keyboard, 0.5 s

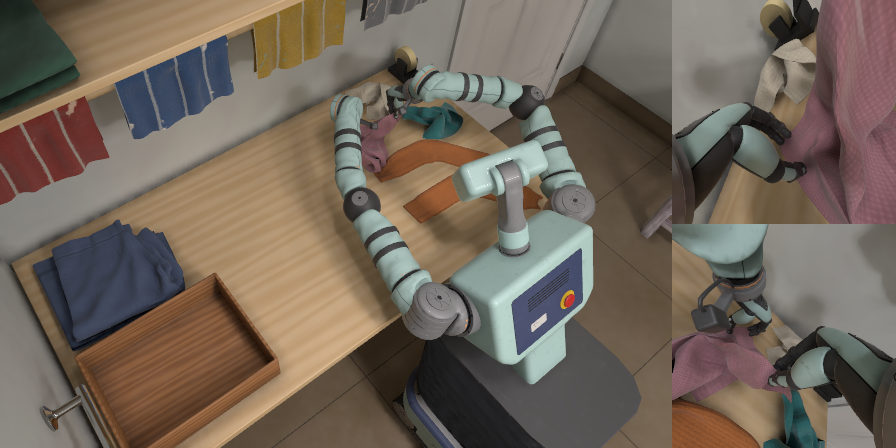R 179 1128 1141, 0 100 1, -56 -1 83, 0, tips 12 31 106, 18 41 105, 2 43 105. L 67 1234 1179, 1 100 1, -10 2 -100, 36, tips 12 -15 104, 18 -63 106, 3 -63 106. Base. Camera 2052, 1 83 56, 100 -2 0

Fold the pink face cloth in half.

L> f5 s1 x1
